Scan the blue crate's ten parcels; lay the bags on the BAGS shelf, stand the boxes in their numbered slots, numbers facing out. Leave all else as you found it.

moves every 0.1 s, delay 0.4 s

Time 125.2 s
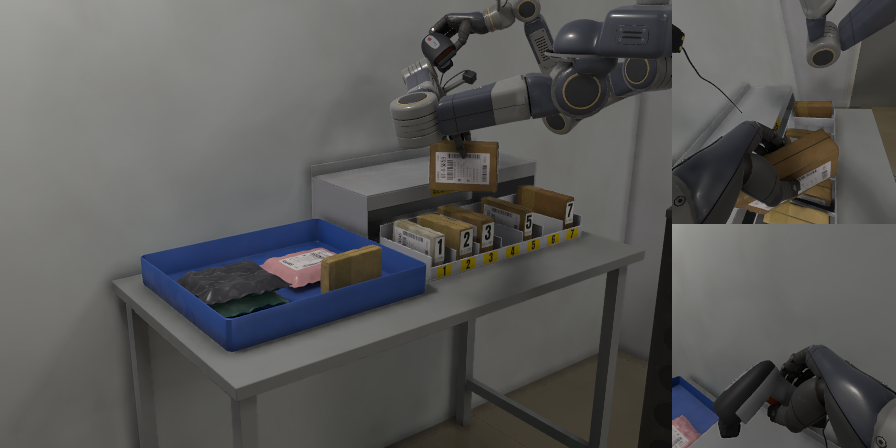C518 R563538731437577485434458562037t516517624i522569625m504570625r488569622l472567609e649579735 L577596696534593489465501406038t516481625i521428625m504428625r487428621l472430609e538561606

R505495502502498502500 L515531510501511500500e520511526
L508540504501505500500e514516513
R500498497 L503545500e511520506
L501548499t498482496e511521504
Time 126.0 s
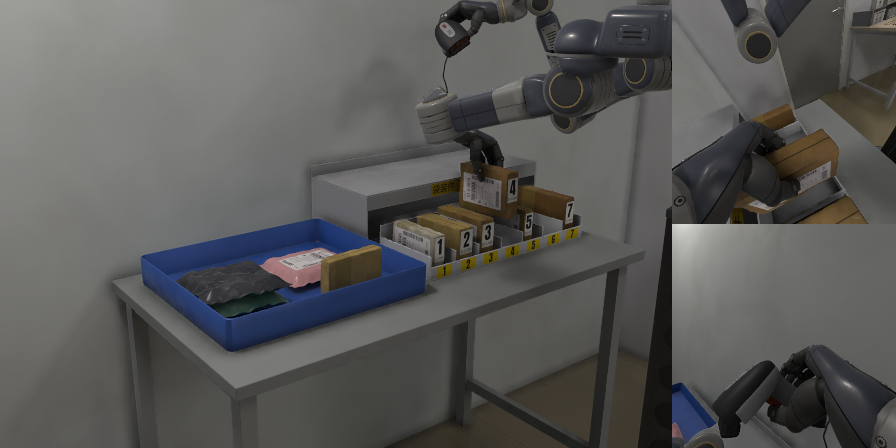C518 R571530739432572485432446550037t516517624i522569625m504570625r488569622l472567609e654579737 L596615712520594472416502446038t516481625i521428625m504428625r487428621l472430609e555567639

Rt501529493i499485496 L500508498
L500501499
R500499498
hold
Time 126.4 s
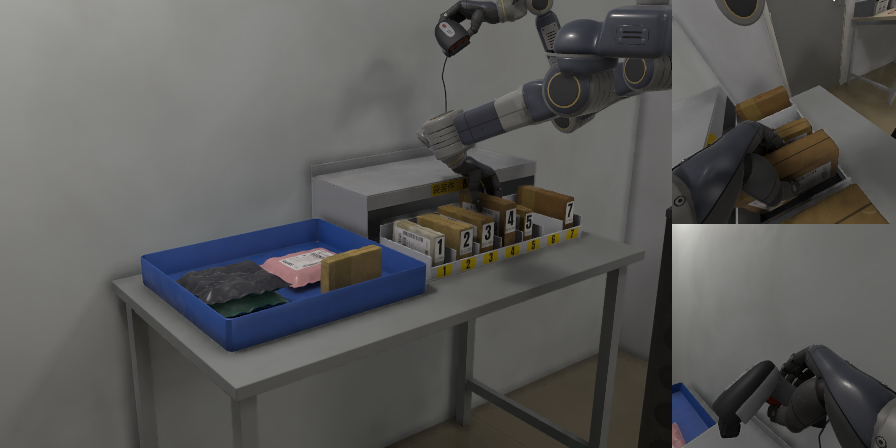C518 R571530739432572485432446550037t516517624i522569625m504570625r488569622l472567609e654579737 L596636712521594472416502446038t516481625i521428625m504428625r487428621l472430609e559575640

hold
hold
hold
R500499497
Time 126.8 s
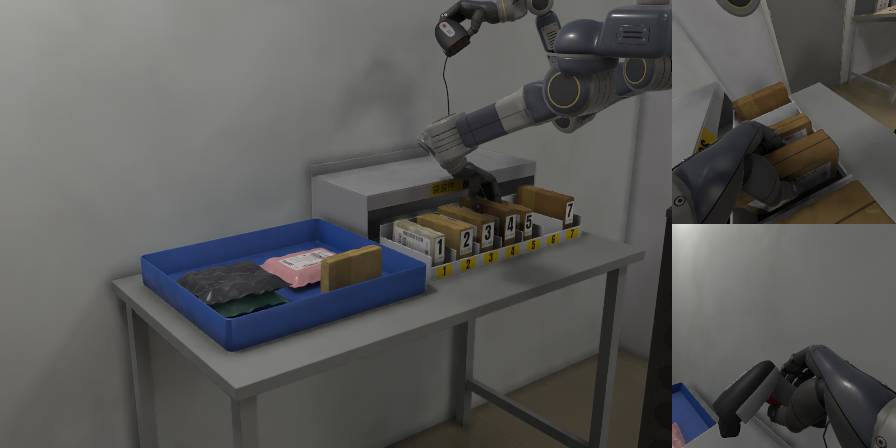C518 R571530739432572485432446550037t516517624i521569625m504570625r488569622l472567609e655579737 L596638712520594472416502445038t516481625i521428625m504428625r487428621l472429609e560576640

R499499496
hold
hold
R500498498
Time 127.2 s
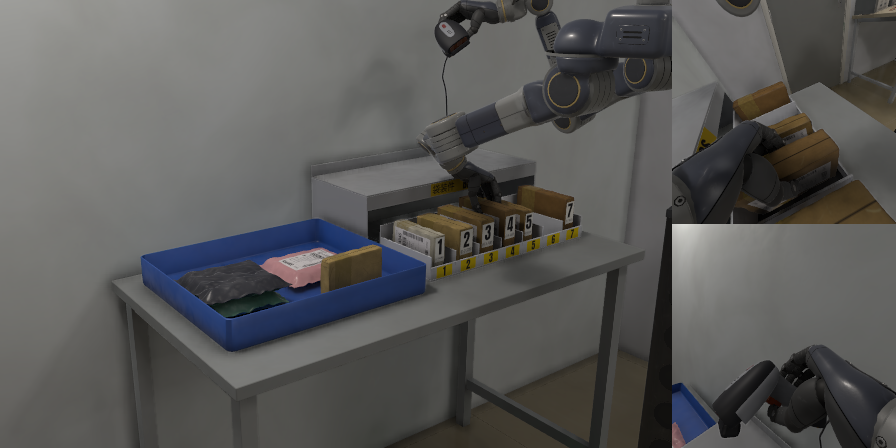C518 R571530739432572485432446550037t516517624i521569625m504570625r488569622l472567609e654579737 L596638713520594472416502445038t516481625i521428625m504428625r487428621l472429609e560576640

hold
hold
hold
hold
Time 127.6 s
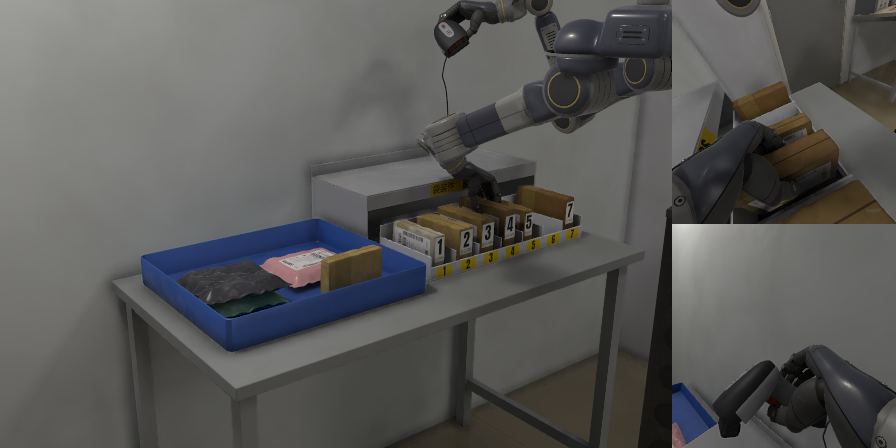C518 R570530738432572485432446550037t516517624i521569625m504570625r488569622l472567609e654579737 L596638713520594472416502445038t516481625i521428625m504428625r487428621l472429609e560576640

hold
hold
L500500498499500500500t498485497i500507499m500504499
Lt499494499i500503500m500502500r500501500l500501500
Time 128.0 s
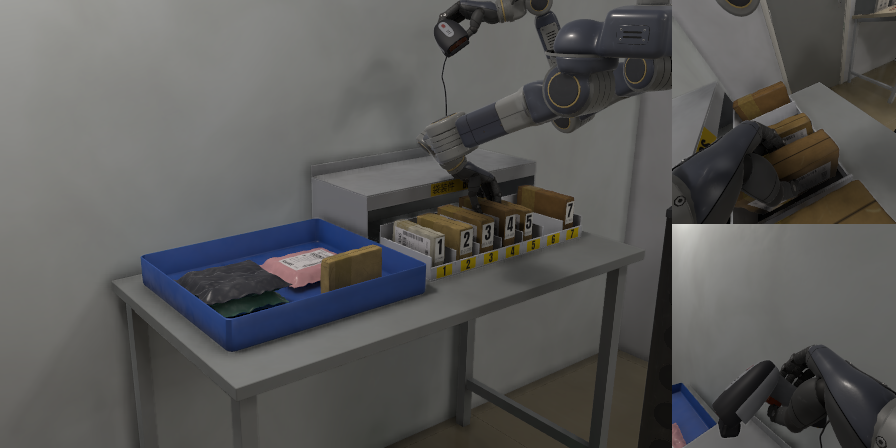C518 R570530738432572485432446550037t516517624i521569625m504570625r488569622l472567609e654579737 L596638713520594472416502445038t516481625i521428625m504428625r487428621l472429609e560576640

Lt500501500i500499500m500499500r500499500l500499500
Lt500502500i500498500m500498500r500498500l500498500
L500500498t500503500i500497500m500497500r500497500l500496500
Lt500503500i500496500m500496500r500496500l500496500
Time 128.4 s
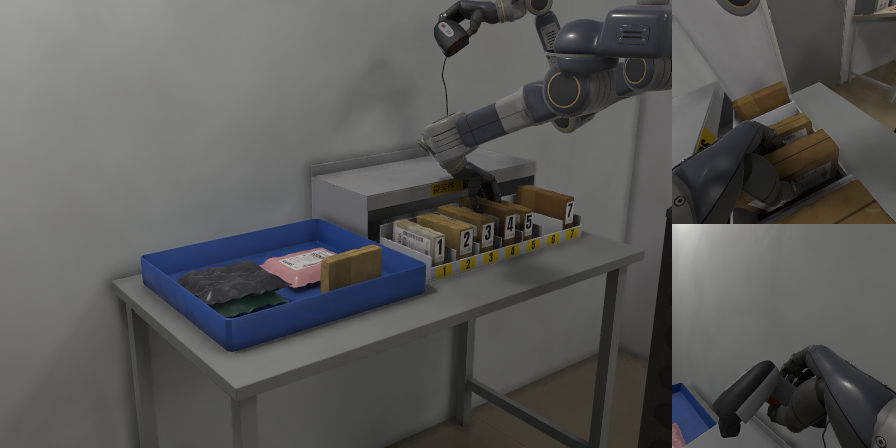C518 R570530738432572485432446550037t516517624i521569625m504570625r488569622l472567609e654579737 L596639712520594472416502445038t516481625i521427625m504428625r487428621l472429609e560576640

Lt499507500i500492500m500492500r500490500l500487500
hold
Lt499504500i500496500
Lt500501500
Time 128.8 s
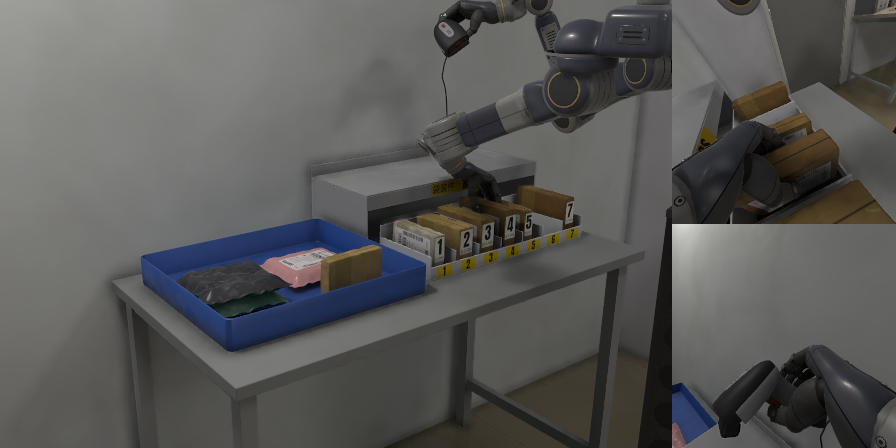C518 R570530738432572485432446550037t516517624i521569625m504570625r488569622l472567609e654579737 L596639712520594472416502445044t516484625i521425625m504425625r487426622l473427609e561576640

hold
Rt500529493
hold
hold
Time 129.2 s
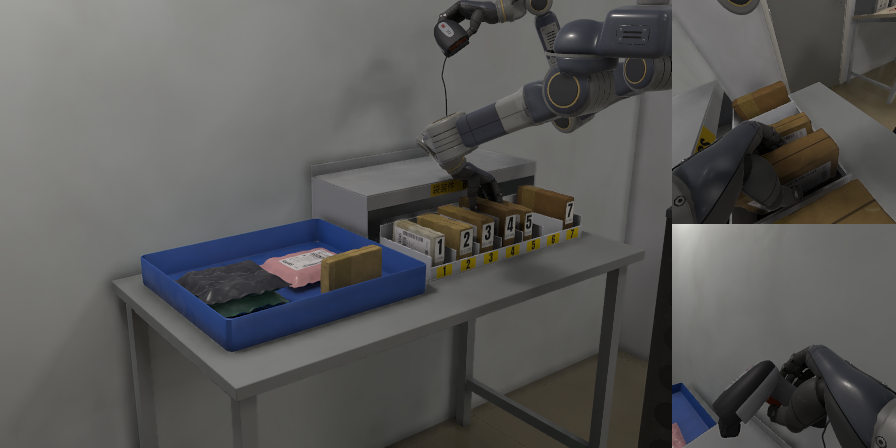C518 R570530738432572485432446550037t516517624i521569625m504570625r488569622l472567609e654579737 L596639712520594471416501445057t515490625i521417625m504418625r487417622l473415609e561576640

hold
hold
L500500498
L499500498
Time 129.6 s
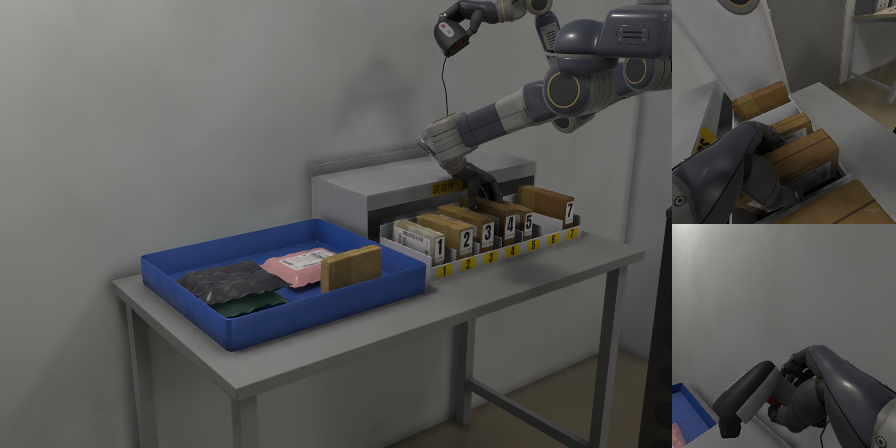C518 R570530738432572485432446550037t515517624i521569625m504570625r488569622l472567609e654579737 L596639712520594471416502445058t515490625i521417625m504417625r487416621l473414609e561576640

hold
L500499498
hold
hold
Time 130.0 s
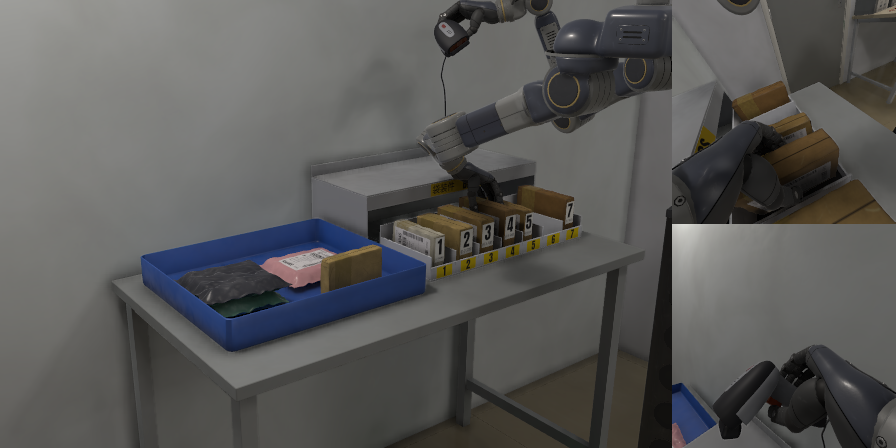C518 R570530738432572485432446550037t515517624i521569625m504570625r488569622l472567609e654579737 L596639712520594471416502445058t515490625i521417625m504417625r487416621l473414609e561576640

L501488498
L500475498
L497463496e487483495
L493457491501498500500t500496500i500504500m500504500r500504500l500504500
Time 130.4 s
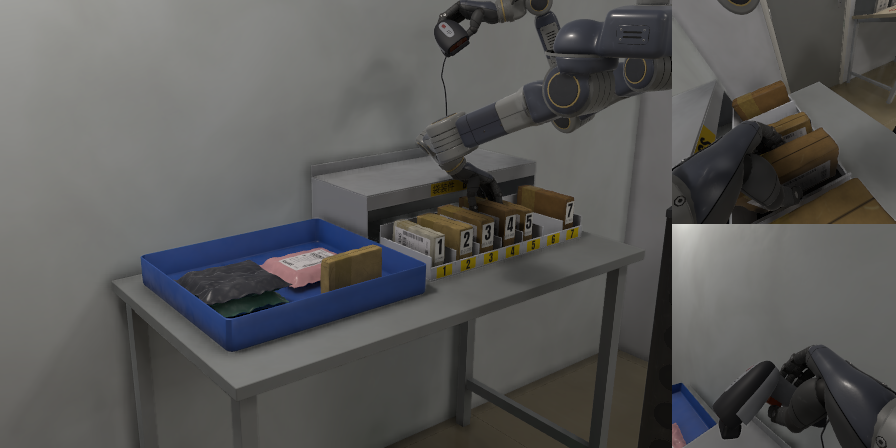C518 R570530738432572485432446550037t515517624i521569625m504570625r488569622l472567609e654579737 L596639712520594471416502445058t515490625i521417625m504417625r487416621l473414609e560576640

L484462484501492501500i500502500m500501500
L476474476501486503500t500491499i500504500m500502500r500504500
R500499497 L467486468502481504500t500499500i500501500l500501500e472500446
L461495462503477504500t500494499i500505499m500504499e475501436
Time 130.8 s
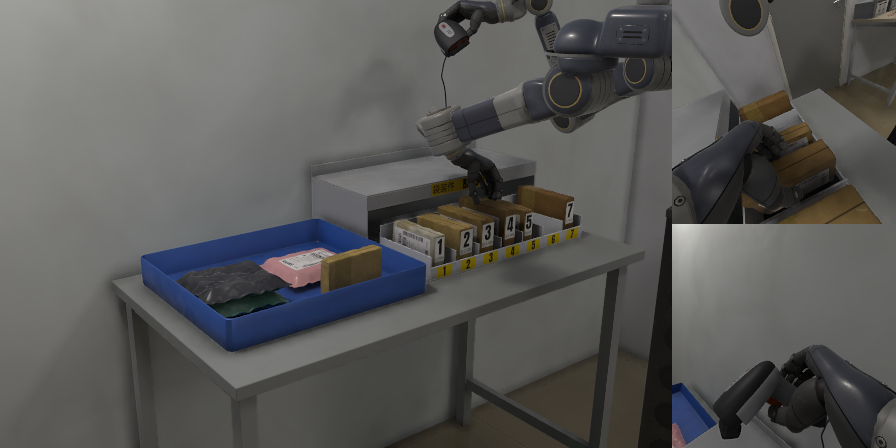C518 R570530738432572485432446550037t515517624i521569625m504570625r488569622l472567609e654579737 L595627711520594472416502445057t515490625i521418625m504418625r487416621l473415609e557573639

L458500458502476504500t499502500i500501500m500502500e482503431
Rt502529493 L457502458502476504500e490503432
L457503458503476504500e498504434
L457504459503476504500t500501500i500499500e505504437
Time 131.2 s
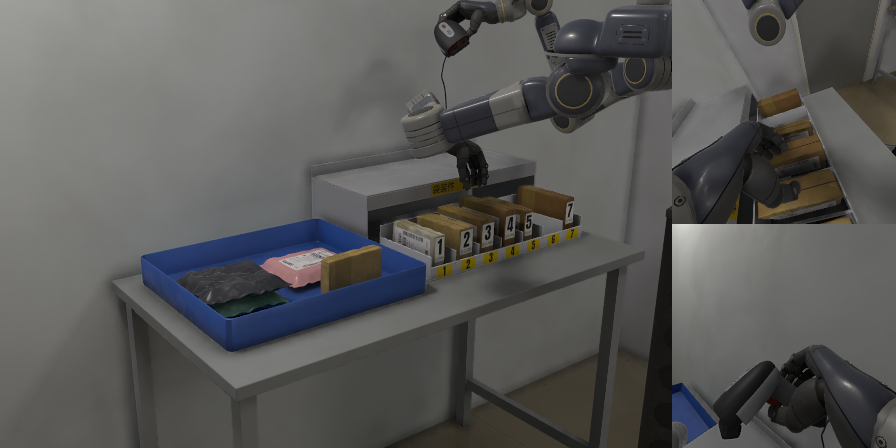C518 R570530738432572485432446550037t515517624i521569625m504570625r488569622l472567609e654579737 L585618703521595478428500430048t516483624i521421625m504420625r487421622l473419609e545570621

L457504459502476505500e510502442
L457505459501476505500e514501447
L457506459500476505500e516499453
L458506459498477505500e517498459
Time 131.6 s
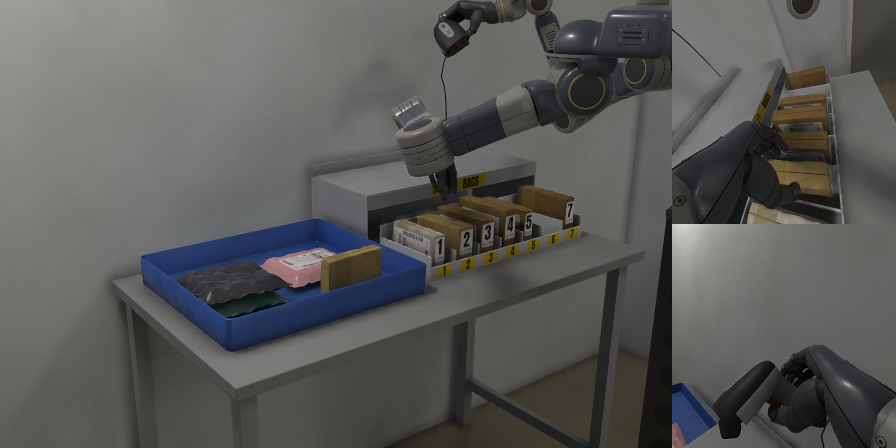C518 R570530738432572485432446550037t515517624i521569625m504570625r488569622l472567609e654579737 L563619683521598492463500407048t515485624i521422625m504422625r487421622l473419609e540571590

L458506460498477505500e517496465
L458507461498476505500
L458508461498476505500
L458508461498476506500
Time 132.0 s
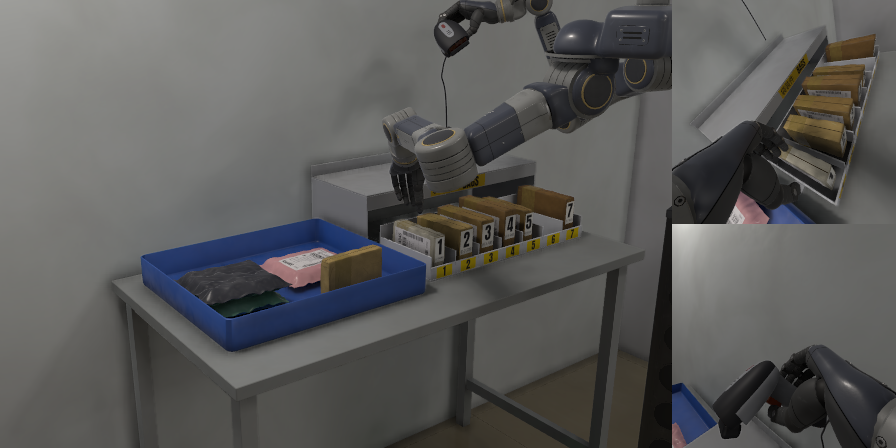C518 R570530738432572485432446550037t515517624i521569625m504570625r488569622l472567609e654579737 L544621666515599500499500400048t515485624i521421625m504422625r487421622l473419609e546572565

L458508461498476506500e515499482
L461508462498478505500e512499486
L469506470498482504500e508501492
L479504480499488503500e504502497
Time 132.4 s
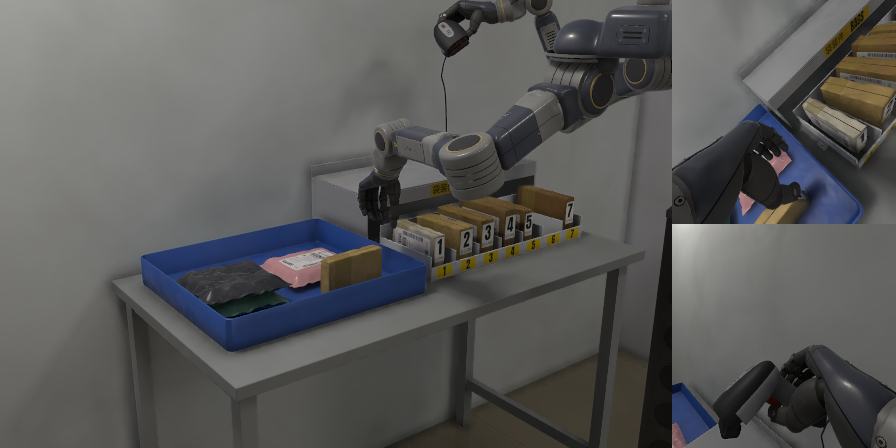C518 R570530738432572485432446550037t515517624i521569625m504570625r488569622l472567609e654579737 L527624651509600502531499405048t515485624i521421625m504422625r487421622l473419609e555571551

L490501490499494502500
hold
hold
hold
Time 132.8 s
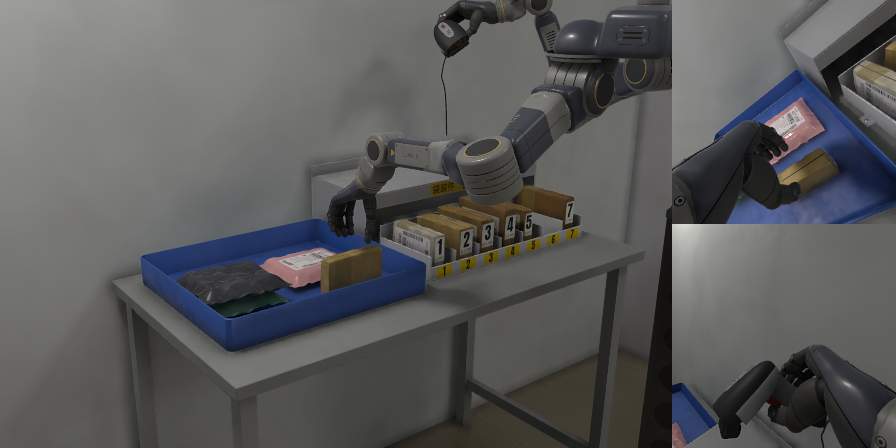C518 R570530738432572485432446550037t515517624i521569625m504570625r488569622l472567609e654579737 L509628634501600500562500422048t515485624i521421625m504422625r487421622l473419609e561572544

hold
hold
L501499501
L502500502
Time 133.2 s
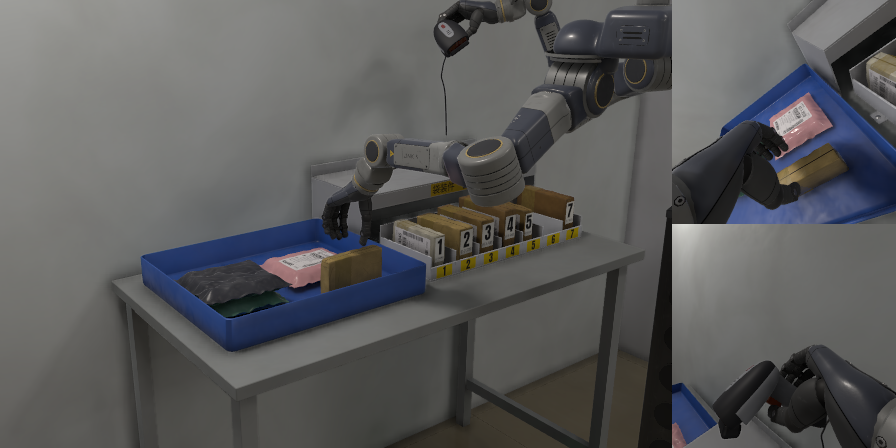C518 R570530738432572485432446550037t515517624i521569625m504570625r488569622l472567609e654579737 L507628632500600500565500424048t515485624i521421625m504422625r487421622l473419609e562572543

hold
L502499500
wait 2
L501505499
L501511498500501500500
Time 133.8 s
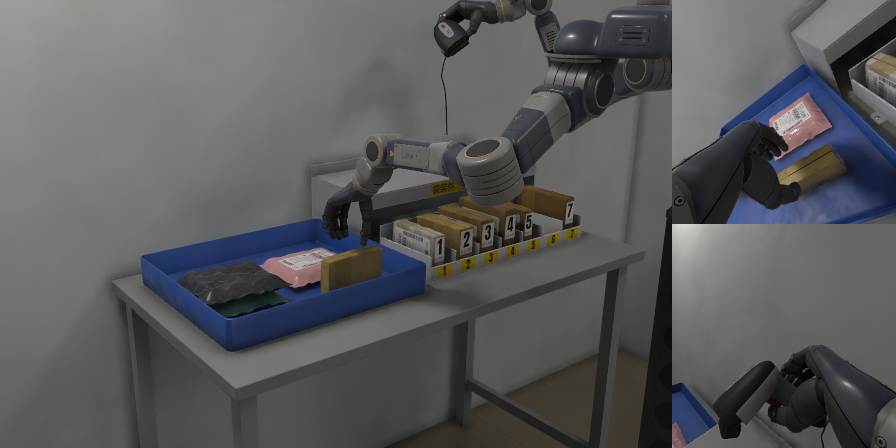C518 R570530738432572485432446550037t515517624i521569625m504570625r488569622l472567609e654579737 L507629633500600500564500424048t515485624i521421625m504422625r487421622l473419609e561572544

L501517498
L501520498501501500500
L501521499
L501519500
L502515500
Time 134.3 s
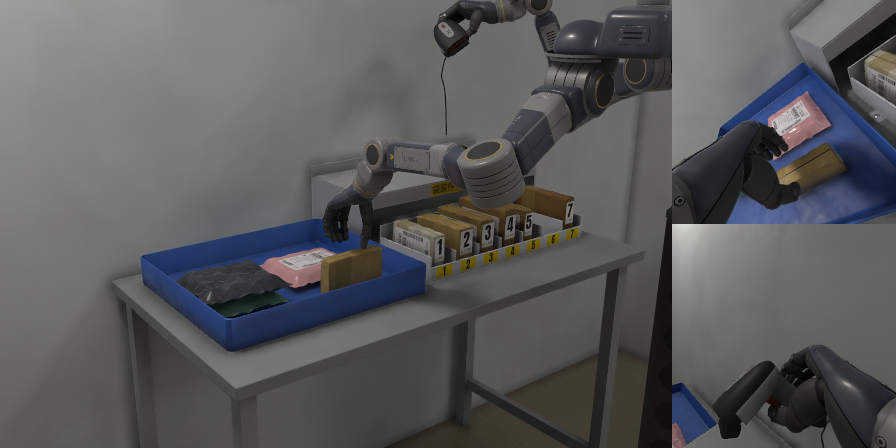C518 R570530738432572485432446550037t515517624i521569625m504570625r488569622l472567609e654579737 L507631632500600500564500423048t515485624i521421625m504422625r487421622l473419609e562573544

L502510500
L501504499
hold
hold
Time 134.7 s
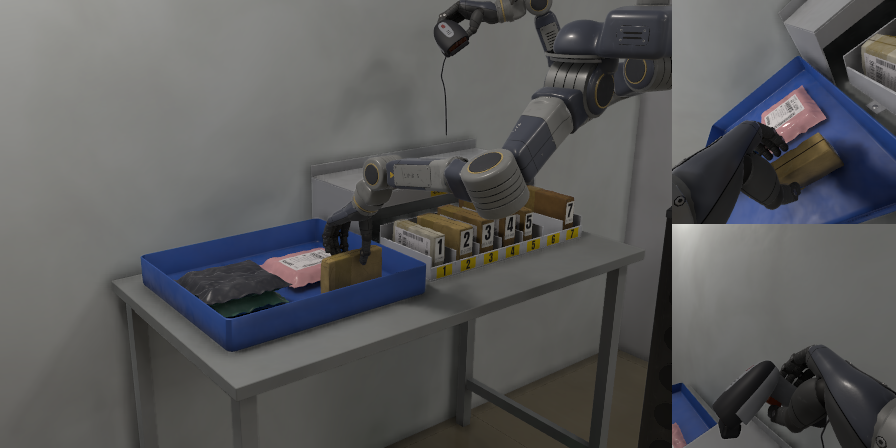C518 R570530738432572485432446550037t515517624i521569625m504570625r488569622l472567609e654579737 L507640632500600500563500423048t515485624i521421625m504422625r487421622l473419609e564578545

Lt500495500i500505500m500505500r500505500l500504500
Rt503529493
Li500505500m500505500r500505500l500504500
Lt500496500i500505500m500505500r500505500l500504500
Li500505500m500505500r500505500l500504500
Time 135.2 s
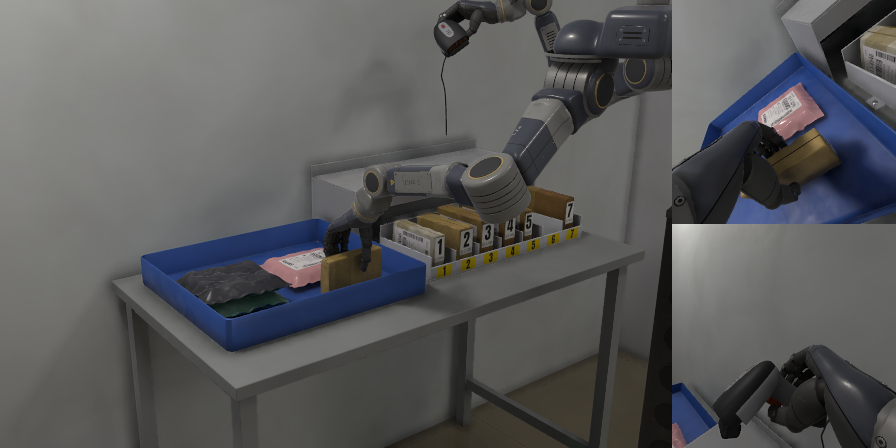C518 R570530738432572485432446550037t515517624i521569625m504570625r488569622l472567609e654579737 L507643632500600500563500423048t515485624i521421625m504422625r487421622l473419609e564580546

Lt500496500i500505500m500505500r500505500l500504500
Lt500496500i500505500m500505500r500505500l500504500
Lt500496500i500505500m500505500r500505500l500504500
Lt499500500i500501500m500501500r500506500l500505500
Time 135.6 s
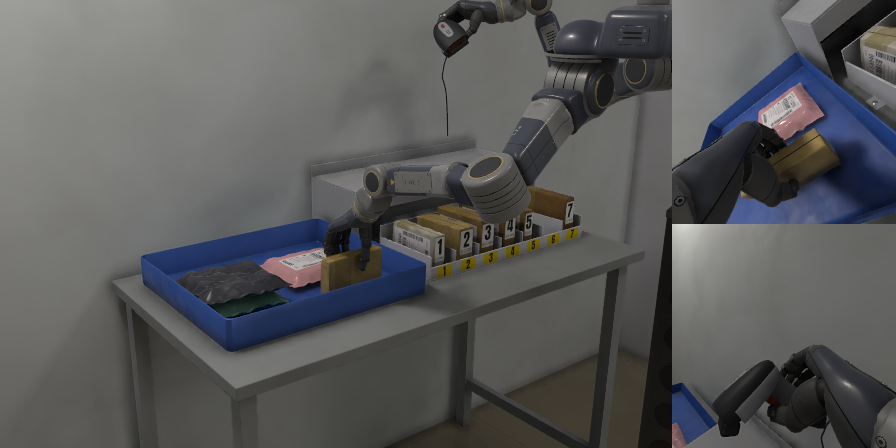C518 R570530738432572485432446550037t516517624i521569625m504570625r488569622l472567609e654579737 L507643632500600500563500423037t515480624i521428625m504428625r487427622l473424609e564579546

Lt500493499i500503499m500501499r500501500l500507500
Lt501486496i500505498m500502498r500502499
Lt501481495i500508498m501504498r500502499
Rt501529493r500495499
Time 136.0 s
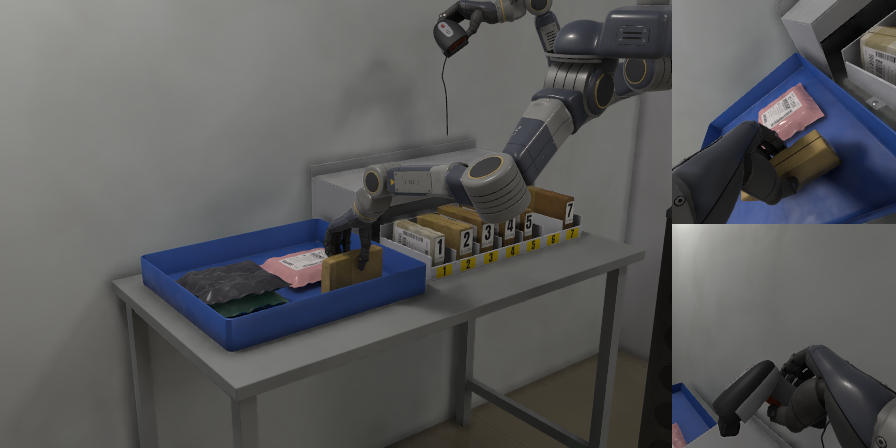C518 R570530738432572485432446550037t516517624i521569625m504570625r488569622l472567609e654579737 L507643632500600500563500423030t515477625i521433626m504433626r487433622l473429609e564579546

Li500510498m500505499
hold
hold
hold
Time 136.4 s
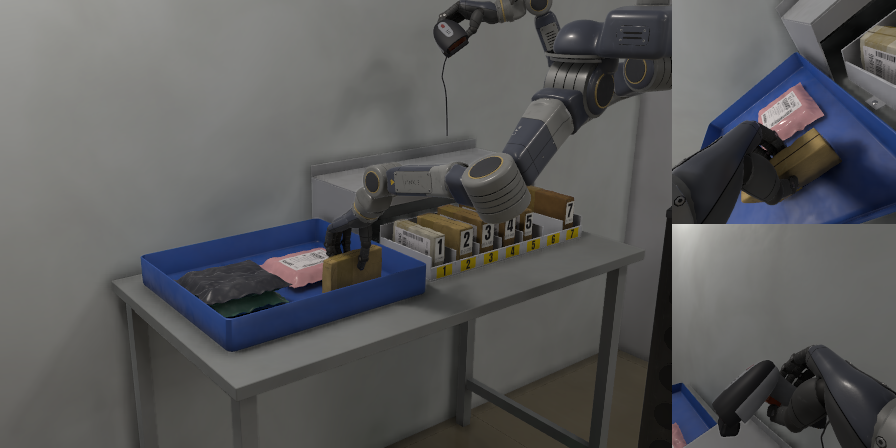C518 R570530738432572485432446550037t516517624i521569625m504570625r488569622l472567609e654579737 L507643632500600500563500423027t516475624i521433625m504433625r487434622l473435609e564579546

R498503500 L501488500e495491499
R494509501501500501500 L502474500
R489517503501500503500 L504460502
R484523504501500505500 L508452506500501500500
R480527505501501506500 L516455513500504500500e489479500
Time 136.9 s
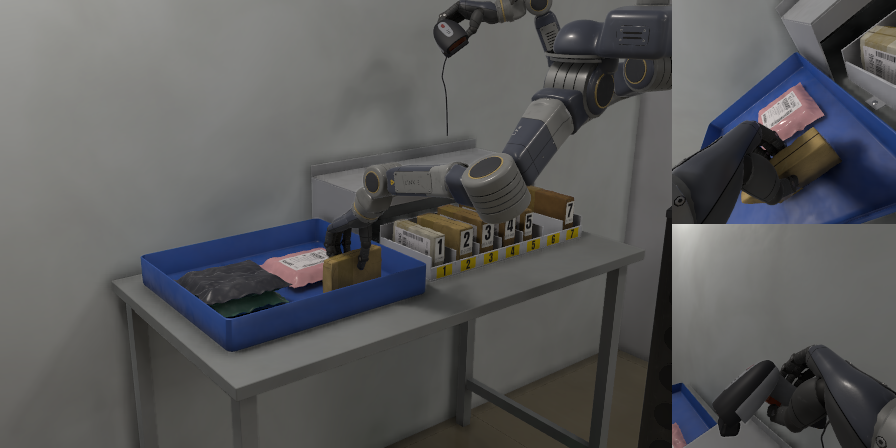C518 R570530738432572485432446550037t516517624i521569625m504570625r488569622l472567609e654579737 L507642632500600500563500423027t516475624i521433626m504434625r487434622l473435609e564579546

R478530505502501506500t500529493 L525465520500508500500e487482504
R478531505502501506500 L534475528500511500500t499484496r501502499l500501500e486489509
R478531506501501506500 L541483534500513500500e485494513
R478530506501501507500 L545487537500514500500e482496520
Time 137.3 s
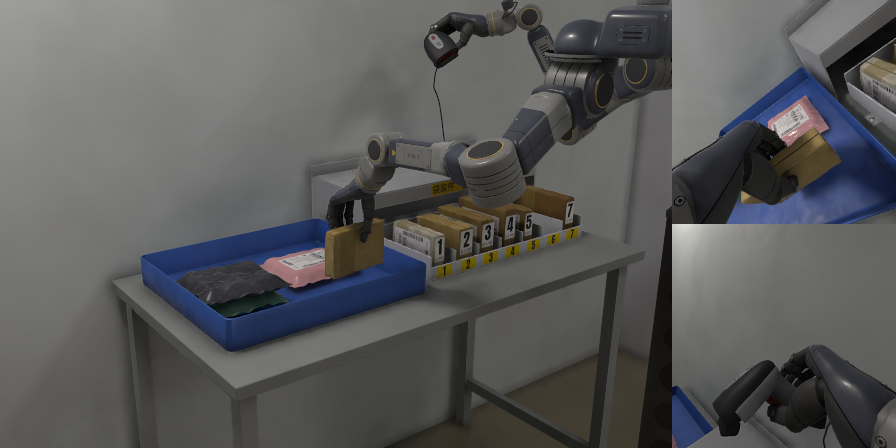C518 R563538739429569486435442549037t516517624i521569625m504570625r488569622l472567609e654586733 L509625634500600500562501422027t516475624i521433626m504434625r487434622l473435609e562572543

R478531506501501507500 L546490538500514500500e480497524
R478531505502501506500 L546491538500513500500
R478530505502500506500 L546492538500513500500
R479528505501500506500 L547494538500514499500e480502538
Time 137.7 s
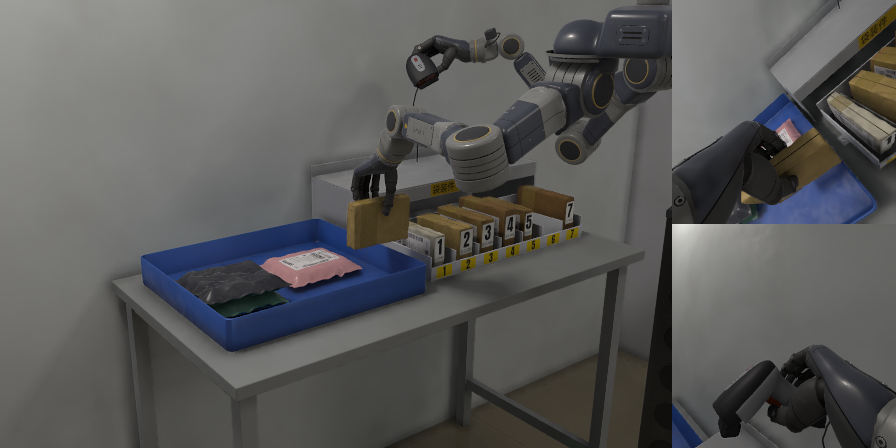C518 R552552742423563489441436548037t515517624i521569625m504570625r488569622l472567609e655597724 L524615647500600500548500412027t516475624i521434626m504434625r488434621l473435609e557567546

R481525505501501505500 L545495537500513500500e481500541
R487518503501501504500 L536496529501510500500e486498534
R493511502500501503500 L525496520501507500500t498484496r500501500l501502499e491499525
L513497509500504500500
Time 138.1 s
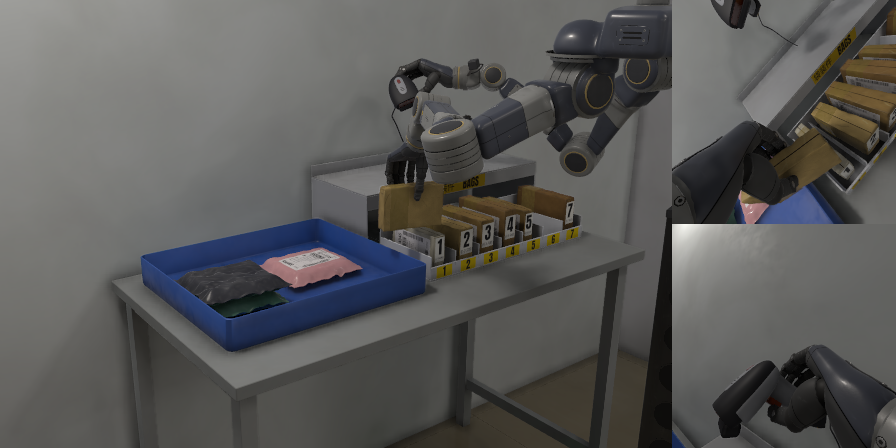C518 R541566745417556491447429547037t515517624i521569625m504570625r488569622l472567609e656603717 L544612664500600500529500404027t516475624i521434626m504434625r488434621l473435609e548566558

R500499498
Lm501504499r500502499l500499500
hold
R502499500
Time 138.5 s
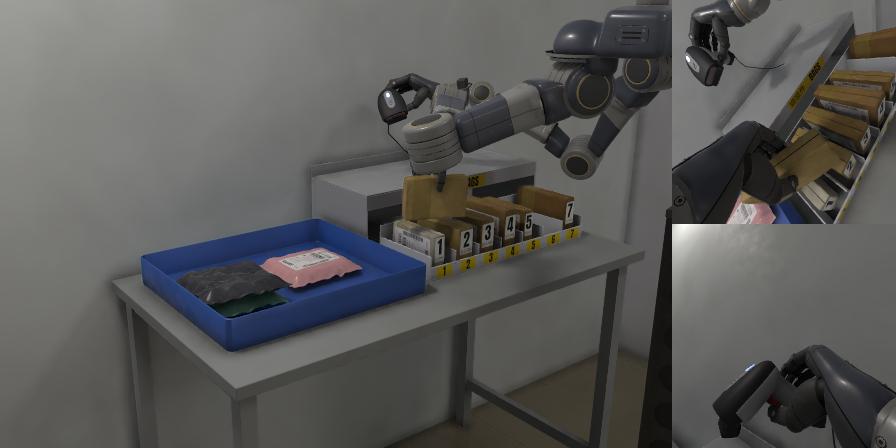C518 R535573746415551492451426547037t515517624i521569625m504570625r488569622l472567609e656605715 L558611676500600500515500401027t516475624i521434626m504434625r488434621l473436609e541566573

hold
hold
hold
hold
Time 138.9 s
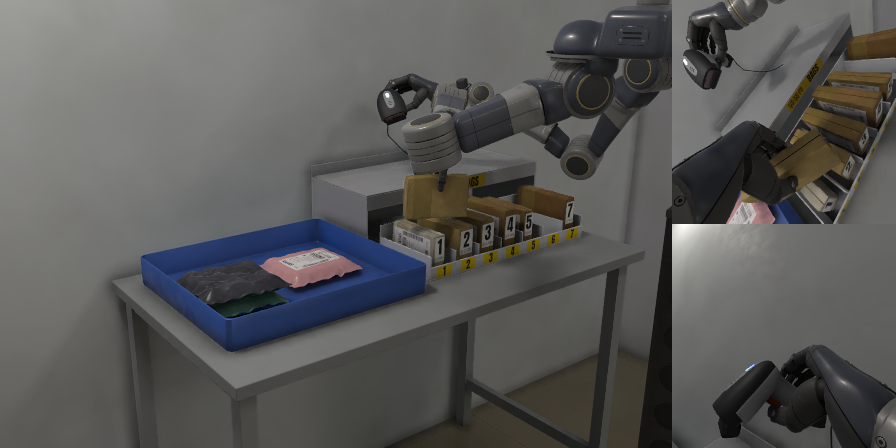C518 R535573746414551492452426547037t515517624i521569625m504570625r488569622l472567609e656605714 L558611676500600500514500401027t515475624i521434626m504434625r488434621l473434609e541566574

hold
hold
hold
hold
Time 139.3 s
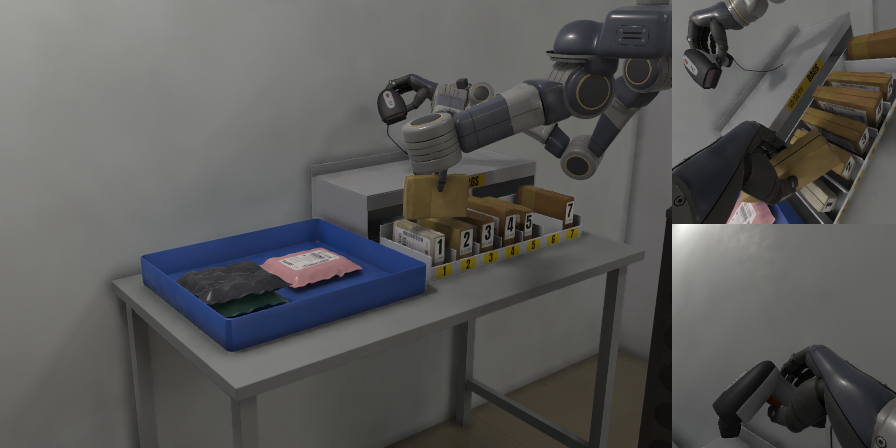C518 R535573746414551492452426547037t515517624i521569625m504570625r488569622l472567609e656605715 L558611676500600500515500401027t515475624i521434626m504434625r488434621l473434609e541566574

hold
R503494501 L510496507500504500500
R504487503 L519492515500509500500
R507478506 L531488525500514500500
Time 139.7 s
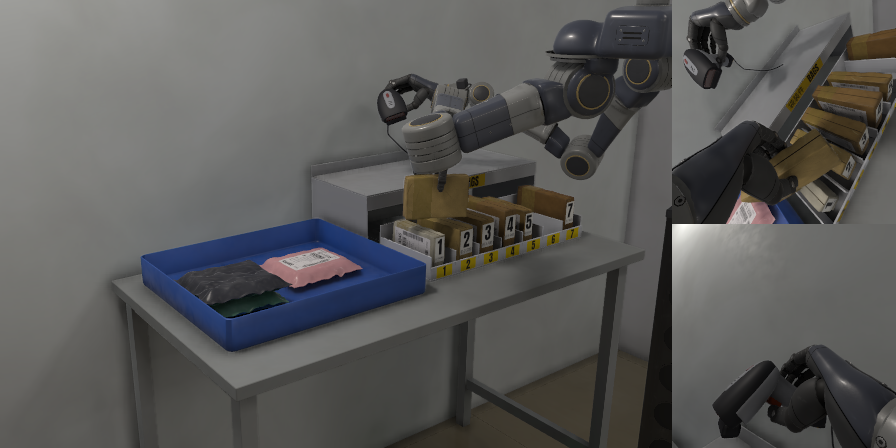C518 R535573746414551492451426547037t515517624i521569625m504570625r488569622l472567609e656605715 L558611676500600500515500401027t515475624i521434626m504434625r488434621l473434609e541566574

R509472508 L540485533501518500500e491489545
R511466511t500529492r501494498 L544485537500520500500
R512463511e497483519 L545485537500521500500
R511462511 L545488536501521500500
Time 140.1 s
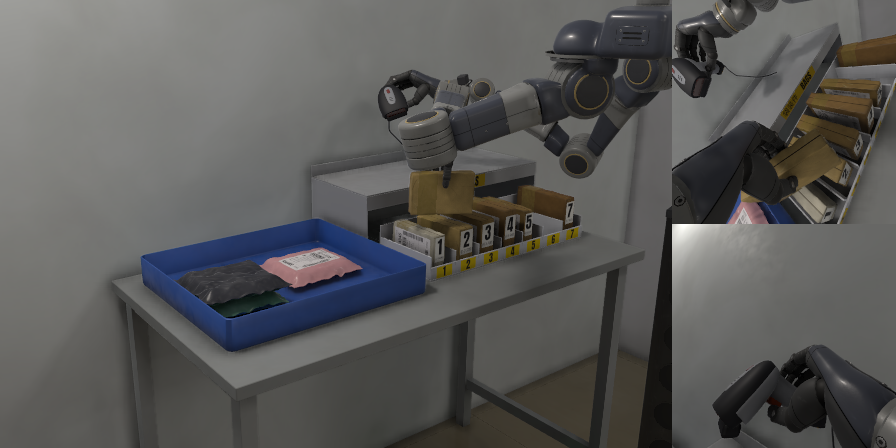C518 R536571747414551492452426547037t515517624i521569625m504570625r488569622l472567609e656604715 L562609679500600500508500400027t515475624i521434626m504434625r488434621l473434609e540565578

R511462510 L544492536501521500500
R511462510 L544496536500521499500e514498553
R511463510 L545500535500520499500e519499552
R510466509 L545504536501520500500e524501551
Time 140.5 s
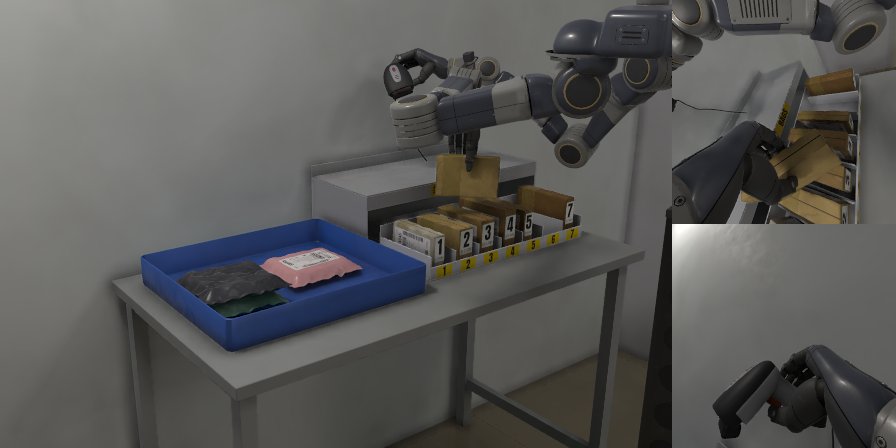C518 R540555752415551492451426547037t515517624i521569625m504570625r488569622l472567609e654599721 L582603697500600500475500403027t515475624i521434626m504434625r488434621l473434609e537561600

R509469508 L544509536501521500500e529504549
R507476505 L542512534501521499500
R504484502 L540515532501520499500
R502492500 L533522526501517500500
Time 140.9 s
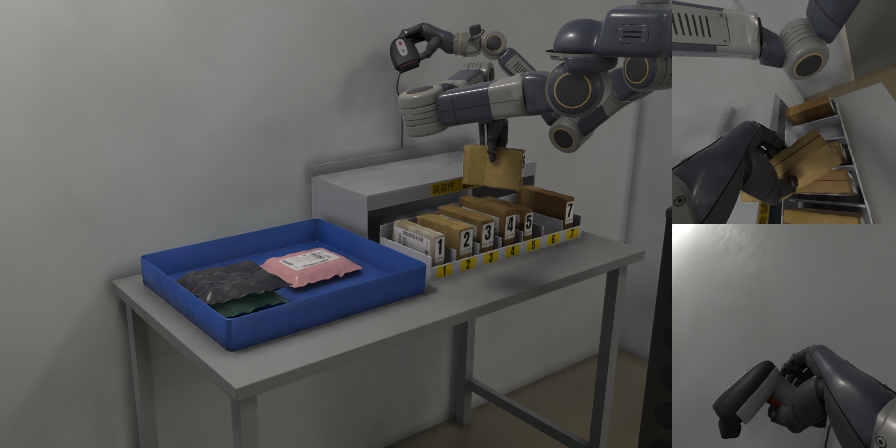C518 R544540757415551492451426547037t515517624i521569625m504570625r488569622l472567609e652590729 L602602713501600499446500416027t515475624i521434626m504434625r488434621l473434609e543560624

L525529519501513500500
R500499497 L515536511501507500500e523515513
L508541505e516517505
L503545501e513521500
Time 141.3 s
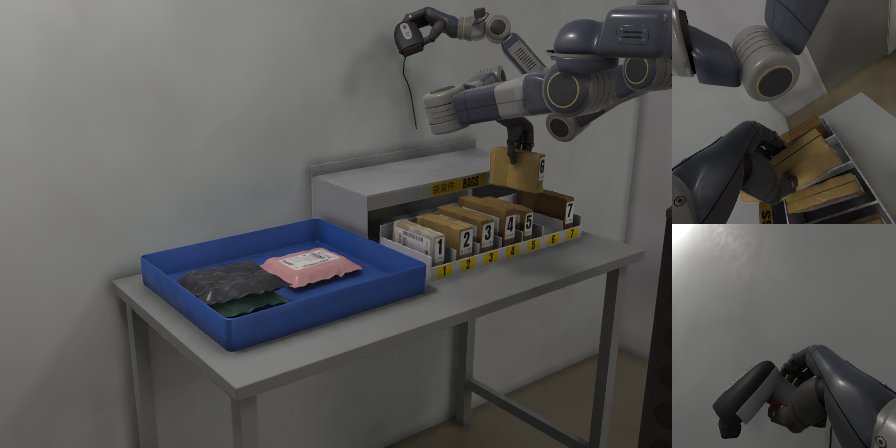C518 R547531760415551492451426547037t515517624i521569625m504570625r488569622l472567609e651584733 L620609728501600499422500437027t515475624i521434626m504434625r488434621l473434609e558563645

L501546498e512522498
L500539498e511518498
L500529498t500484496r500501500e509513500
L500517498
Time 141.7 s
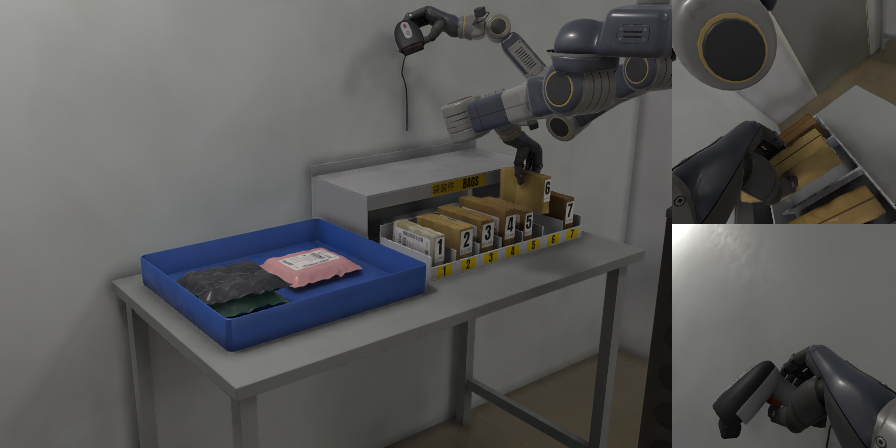C518 R547531760414551492452426547037t515517624i521569625m504570625r488569622l472567609e651583733 L626626734501600499417500444027t515475624i521434626m504434625r488434621l473434609e569569652

L500508498500500500500
hold
Rt502529493i499486496r500495499
hold
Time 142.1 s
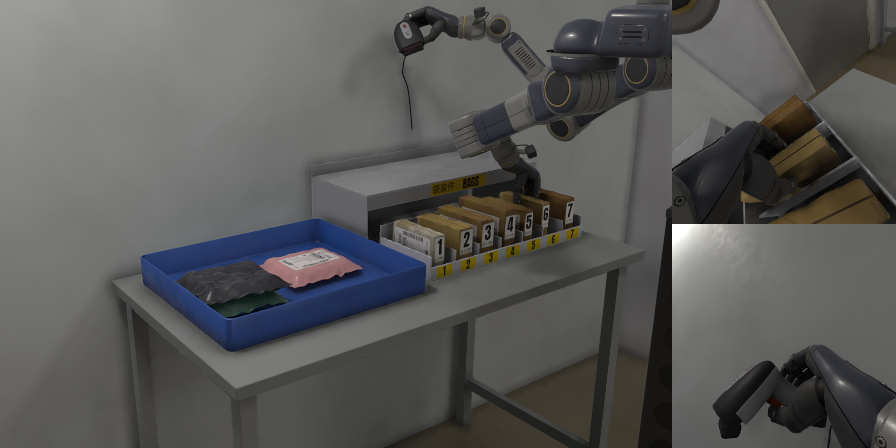C518 R547531760414551492452426547037t515517624i521569625m504570625r488569622l472567609e651583733 L626642733501600499417501444027t515475624i521434626m504434625r487434621l473434609e574577651

hold
hold
hold
hold
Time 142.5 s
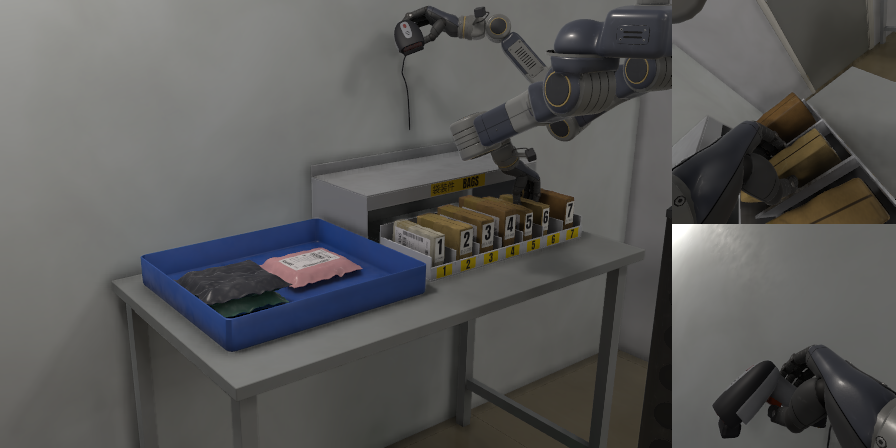C518 R547531760414551492452426547037t515517624i521569625m504570625r488569622l472567609e651583733 L626643734501600499417501444027t515475624i521434626m504434625r487433622l473434609e575578651

hold
hold
hold
Lt500488497i500507498m500503499
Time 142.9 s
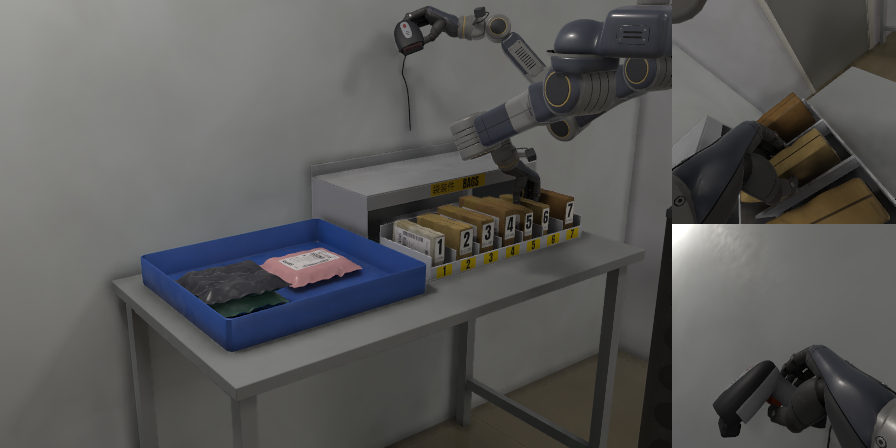C518 R547531760414551492452426547037t515517624i521569625m504570625r488569622l472567609e651583733 L626643734501600499417501444027t515475624i521434626m504434625r487433622l473434609e575578651

Lt500496499i500502499m500501499r500501500
Lt500501500i500499500m500499500r500499500l500499500
Lt500502500i500498500m500498500r500497500l500497500
Lt500503500i500497500m500497500r500496500l500496500
Lt500504500i500496500m500496500r500495500l500495500
Lt500507500i500490500m500491500r500491500l500489500
Lt500505500i500492500l499490500
Li500495500
hold
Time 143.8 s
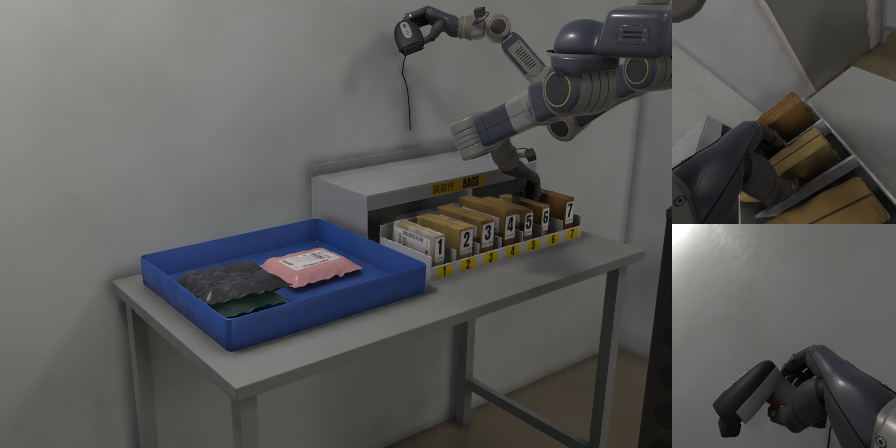C518 R547531760414551492452426547037t515517624i521569625m504570625r488569622l472567609e651583733 L626643734501600499417500444033t515479624i521431625m504431625r487430622l473431609e575578651

R502498497
R507496493499499498500 L500491499
R515493487498499496500 L500481499
R526488477498498493500 L500467498
